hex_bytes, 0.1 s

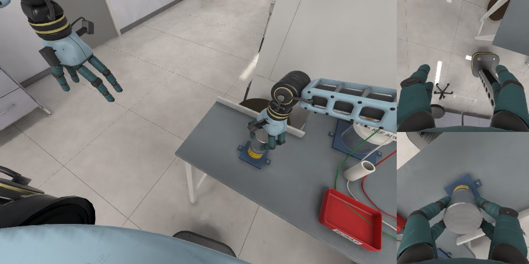R 218 498 321, 0 100 0, -47 0 88, 38, tips 20 -26 129, 19 28 130, -19 27 130, -19 -27 131. L -276 299 352, 0 100 0, 96 0 -29, 112, tips 19 66 131, 19 -66 131, -19 -66 131, -19 66 131. Base. Camera 615, 0 82 58, 100 0 0

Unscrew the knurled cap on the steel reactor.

7FE7FF7F1800800800C7480C6538FD806A4DA047FAA549FA7FA5B2A06800800800800800800000800800800800800800800800800800800800800800800
